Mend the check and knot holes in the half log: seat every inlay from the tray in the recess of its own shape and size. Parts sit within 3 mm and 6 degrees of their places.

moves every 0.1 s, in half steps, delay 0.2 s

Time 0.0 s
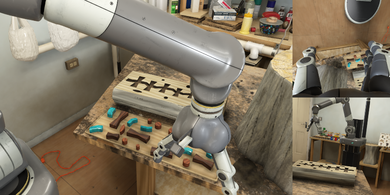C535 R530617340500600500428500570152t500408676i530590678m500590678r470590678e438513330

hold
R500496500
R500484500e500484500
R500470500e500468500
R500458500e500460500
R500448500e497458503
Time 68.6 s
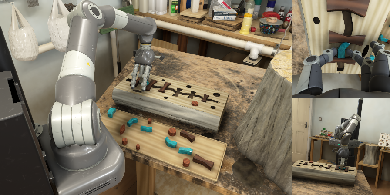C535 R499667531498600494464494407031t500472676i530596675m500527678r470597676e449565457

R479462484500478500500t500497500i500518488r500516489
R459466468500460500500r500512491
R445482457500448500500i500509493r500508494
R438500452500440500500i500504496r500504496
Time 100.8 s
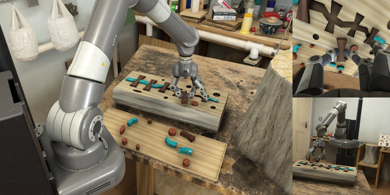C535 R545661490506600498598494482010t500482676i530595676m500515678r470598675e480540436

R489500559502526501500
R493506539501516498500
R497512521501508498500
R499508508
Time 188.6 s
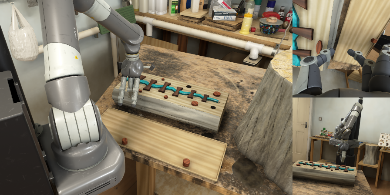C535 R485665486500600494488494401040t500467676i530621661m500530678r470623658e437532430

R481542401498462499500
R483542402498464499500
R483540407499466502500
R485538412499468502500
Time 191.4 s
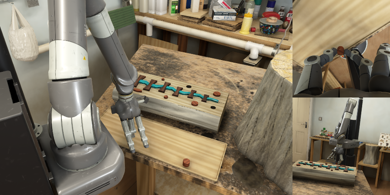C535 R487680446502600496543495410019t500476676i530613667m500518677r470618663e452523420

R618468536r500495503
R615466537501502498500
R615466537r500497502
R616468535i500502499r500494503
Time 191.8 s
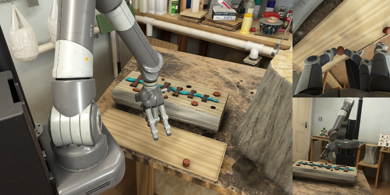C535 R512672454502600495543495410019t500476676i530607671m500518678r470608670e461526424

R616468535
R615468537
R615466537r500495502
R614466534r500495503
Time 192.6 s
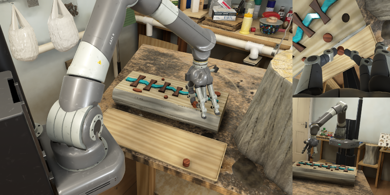C535 R560658469502600495542494410019t500476676i530608670m500518678r470598675e483539434

R560522518503500499500
R531530510
R509526504
R499514502
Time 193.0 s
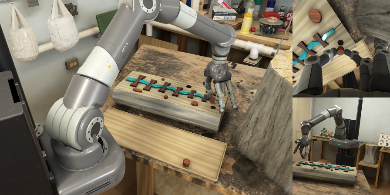C535 R579659475501600495542494409019t500476676i530608670m500518678r470596676e496551438

hold
hold
hold
R500500500
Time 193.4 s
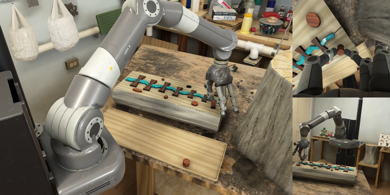C535 R580662475502600495542495409019t500476676i530608670m500518678r470596676e498553439

hold
hold
R501502498503500499500
R501504498504500500500
R501510498
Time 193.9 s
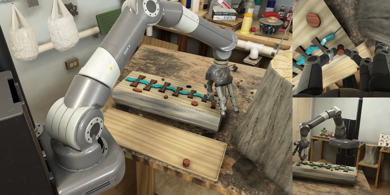C535 R580663475502600496542496409019t500476676i530608670m500518678r470596676e498553438

R501516498
R498518499
R498512499
R500508500
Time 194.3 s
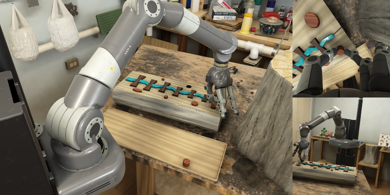C535 R580665475502600497542497409019t500476676i530608670m500518678r470596676e498553439

R500508500
hold
hold
hold
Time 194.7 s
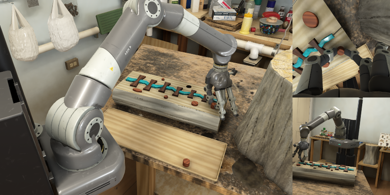C535 R580667475502600498542497409019t500476676i530608670m500518677r470596676e499554439

R500504500t500505498m500493498
Rt500501500m500499500
Rt500498500m500501500
Rt500497500m500503500
Rt500496500m500503500
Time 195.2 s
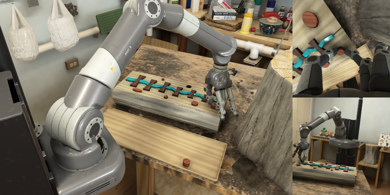C535 R580667475502600498542497409021t500476676i530608670m500520678r470596676e499554439

R500498500
R501486498500502500500t500497500
R502474496498506499500t500499500i500505496m500503500r500510495
R501464487492518499500i500509494r500517490
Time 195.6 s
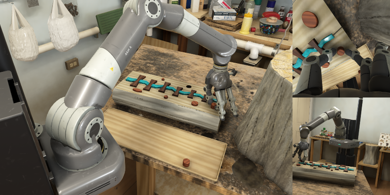C535 R580666475502600497541497409027t500472676i530608670m500522678r470596676e498554439

R503462479488530497500t500501500i500509493r500519489
R504476477486532496500i500511491r500516489
R505492480488526497500i500509493m500501500r500513490
R503506488492514499500i500507494r500509492
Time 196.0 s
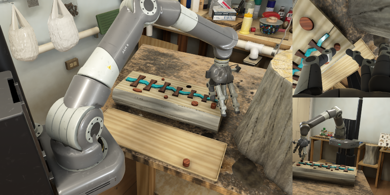C535 R581659471503599490523489403030t500472676i530617663m500525678r470615665e495553440

R500514496497506501500r500507494
R498520499
R500520500i500501499
R501518498
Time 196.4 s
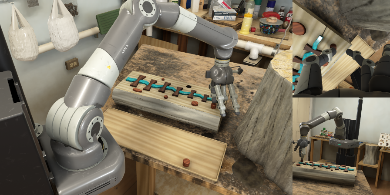C535 R581661469502599486516486402029t500473676i530624658m500525678r470624657e496556442

R502524496t500499501
R501526494t500498501
R501528492
R501532492
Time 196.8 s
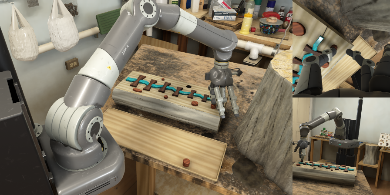C535 R581664470502599488516487402029t500473675i530624657m500525678r470625657e496556442

R502536490
R501532492t500497502
R501530492t500494503
Rt500494504
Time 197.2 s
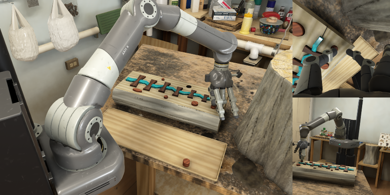C535 R581665470503599489516489402027t500476674i530624657m500525678r470625657e497557442

Rt500493504
R501528492t500487505m500505500
R501516492t500482504m500507500
R501502492t500480504
R500486496t500481503m500504500
R495472496496498498500t500483503
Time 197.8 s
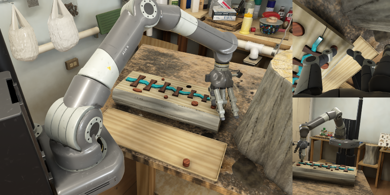C535 R581664469502599489516488402035t500471675i530624657m500530678r470625657e497556441

R475472467498488499500t500497500
R454488433500478500500t500506499
R440516414502472501500t500509498
R436538408504472502500t500508498
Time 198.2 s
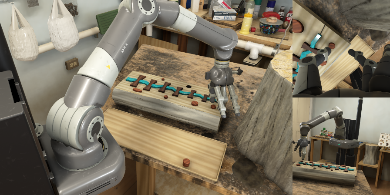C535 R578660464503599487522487403053t500456678i530624657m500533678r470625657e491547438

R436546408504472502500
R437546406504470502500
R435546405503470503500
R436546408503472503500
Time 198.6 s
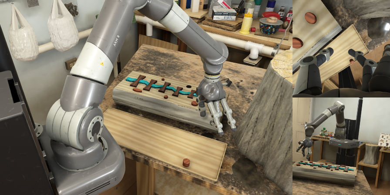C535 R564668444505600492543490410045t500464676i530624657m500533678r470625657e487535427

R437546410503472503500
R442544415503474503500
R452538428501478503500
R461532445501482503500
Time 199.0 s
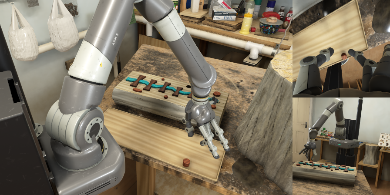C535 R550678424504600495563494422045t500465676i530624657m500533678r470625657e490529416

R475528467501490503500
R488522483500496500500
R496514494
hold
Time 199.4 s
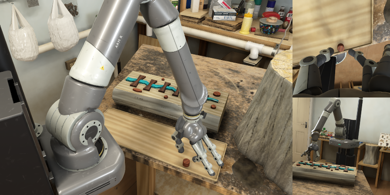C535 R542685413504600497571495430045t500465676i530624657m500533678r470625657e495528411

hold
hold
R500516500t500505500m500495500
R500530500
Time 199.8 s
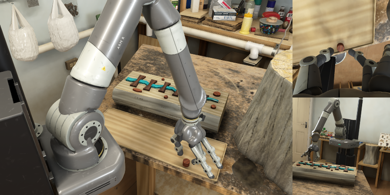C535 R542686413504600497571495430045t500465676i530624657m500533678r470625657e496529411

R502532501t500505500m500495500
R500522500t500505500m500495500
R498510499t500505500m500495500
Rt500505500m500495500
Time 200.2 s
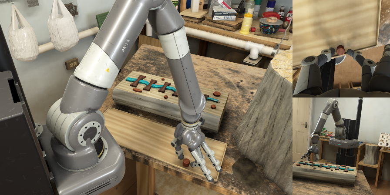C535 R542692413504600497571495430035t500469676i530624657m500528678r470625657e500532413

Rt500505500m500495500
R500498500t500505500m500495500
R500484500t500500501m500499500
R500464500t500503499i500499501m500494498r500498502
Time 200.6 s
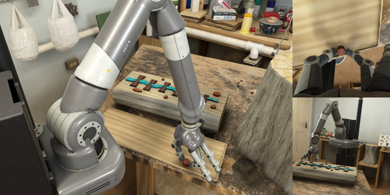C535 R542692413504600497571495430026t500474676i530624657m500523678r470625657e501532413

R501432507t500506497i500493506m500488495r500493506
R502412521500498500500t500510496m500485494
R507414553499494502500i500492506r500492506
R512430585499492502500i500492506m500486495r500492506
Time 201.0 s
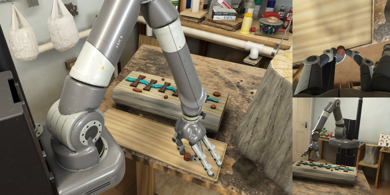C535 R542679415504600497572495430023t500475675i530620661m500521677r470620661e489525410

R518452607499492502500i500492506r500492506
R518470616500490500500i500492505r500492505
R518478620500488500500i500492505r500492505
R518480620500490500500i500492505r500492505
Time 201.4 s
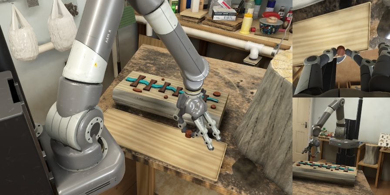C535 R546667436504600497576495435022t500475675i530611668m500521677r470611668e482525415

R516480619500490500500i500492505r500492505
R516480619500490500500i500492505r500492505
R517480617502490501500
R517480617503488499500
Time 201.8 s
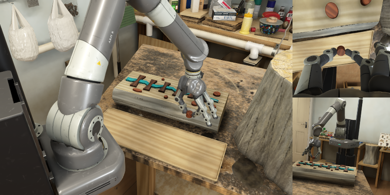C535 R549663460504600497580495441022t500475675i530603673m500521677r470603673e481529423

R517480617503488499500
R515480617500490500500
R517482617500490500500
R517482617503490499500
